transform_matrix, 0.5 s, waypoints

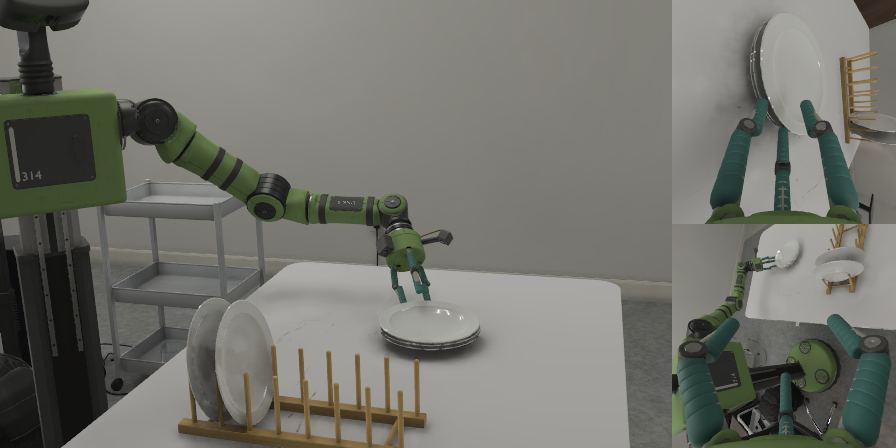R 480 -131 464, -3 82 -57, 96 -13 -23, 102. L 454 622 54, 78 -24 -57, 55 -17 82, 44. Camera 1728 -178 598, -87 43 -25, 45 89 -4
right matrix: 0.263 0.964 -0.026 0.480 0.552 -0.129 0.824 -0.131 0.791 -0.231 -0.567 0.464; gripper: 0.102
left matrix: 0.299 0.545 0.783 0.454 0.954 -0.173 -0.245 0.622 0.002 0.820 -0.572 0.054; gripper: 0.044

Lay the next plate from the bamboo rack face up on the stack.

right matrix: 0.262 0.965 -0.025 0.479 0.553 -0.129 0.823 -0.131 0.791 -0.230 -0.567 0.464
left matrix: 0.229 0.780 0.582 0.421 0.951 -0.051 -0.306 0.605 -0.209 0.623 -0.753 0.097
